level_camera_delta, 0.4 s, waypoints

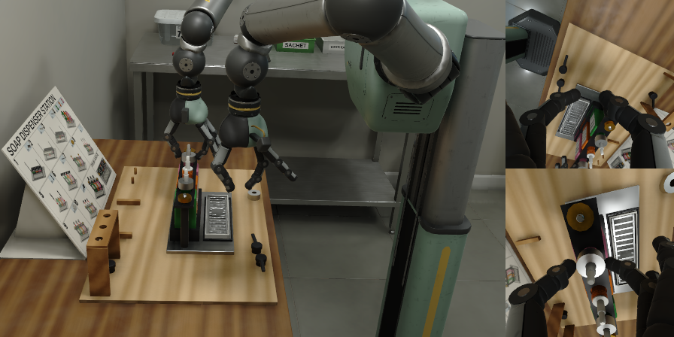R -126 597 1321, 0 100 0, 100 0 -7, 33, tips 0 -25 145, 23 79 145, 0 25 147, -23 78 145. L 5 513 1007, 0 100 0, -93 0 -38, 21, tips 0 20 145, 23 -102 129, 0 -19 147, -23 -103 129. Base. Camera 764, 3 43 90, 100 -6 0

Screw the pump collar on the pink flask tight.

R500499500500394500508t500495500i500519488m500503500r500520488 L500500500500500500501t500500500i500500500m500500500r500500500 B500500500
